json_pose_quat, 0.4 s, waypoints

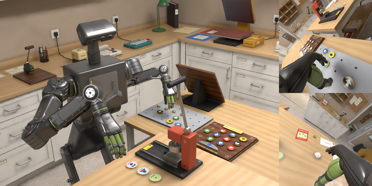R 504 -204 1115, 0 0 -100, 100 0 0, 96, tips 15 -12 123, 21 106 124, 4 106 125, -13 107 122, -28 104 102. L 1 504 887, 1 0 -100, -96 29 -1, 51, tips 15 -14 124, 23 -80 126, 6 -80 125, -10 -40 66, -21 -39 59. Base. Camera 1467 -764 1822, -75 53 -40, 59 80 -4
{"right": {"position": [0.504, -0.204, 1.115], "rotation": [0.000, -0.707, -0.707, 0.001], "gripper": 0.096, "thumb": [0.015, -0.012, 0.123], "index": [0.021, 0.106, 0.124], "middle": [0.004, 0.106, 0.125], "ring": [-0.013, 0.107, 0.122], "little": [-0.028, 0.104, 0.102]}, "left": {"position": [0.001, 0.504, 0.887], "rotation": [0.004, -0.595, 0.803, -0.001], "gripper": 0.051, "thumb": [0.015, -0.014, 0.124], "index": [0.023, -0.080, 0.126], "middle": [0.006, -0.080, 0.125], "ring": [-0.010, -0.040, 0.066], "little": [-0.021, -0.039, 0.059]}, "base": [0.000, 0.000, 0.000]}

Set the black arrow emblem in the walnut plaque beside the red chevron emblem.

{"right": {"position": [0.503, -0.204, 1.115]}, "left": {"position": [-0.057, 0.484, 0.872], "rotation": [0.001, -0.603, 0.797, -0.003], "ring": [-0.010, -0.041, 0.065]}}
